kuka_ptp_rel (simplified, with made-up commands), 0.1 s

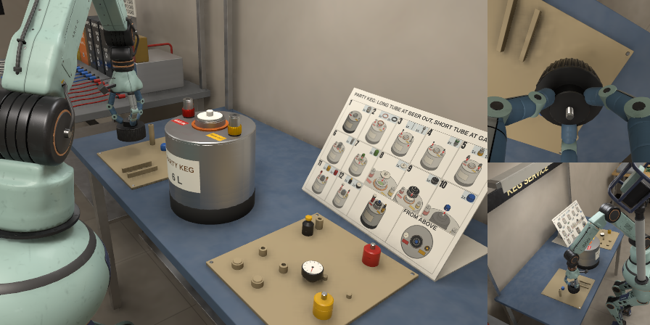R joints -53 29 97 -11 48 -26, 294 413 123, 0 0 -100, 7 100 0, 36, tips 0 -25 146, 23 13 146, -23 14 146. Torso joints 222. Base. Camera -136 -755 556, 53 73 -43, 81 -59 1

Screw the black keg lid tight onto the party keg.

PTP_REL {A1 0.69, A2 -2.82, A3 1.15, A4 0.28, A5 1.45, A6 -4.13}
GRIP(20.6)
SET_thumb({thumb_x 0.0, thumb_y 1.1, thumb_z -1.0})
SET_index({index_x -1.1, index_y -1.0, index_z -2.0})
SET_middle({middle_x 1.0, middle_y -1.1, middle_z -2.0})
